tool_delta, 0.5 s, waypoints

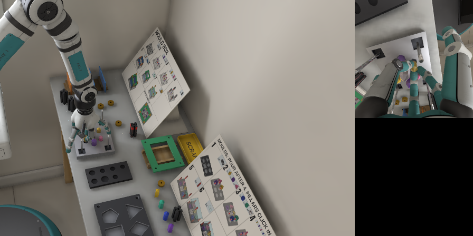R -170 1280 1063, 0 100 0, -62 0 78, 10, tips 0 -13 147, 91 -30 144, 8 12 147, -8 11 147, -89 -29 145. Base. Camera 1335, 11 72 68, 99 -15 0

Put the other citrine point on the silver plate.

R499499505495505500490t500512493i499500500m493489493r506492494l499500500 B500500500
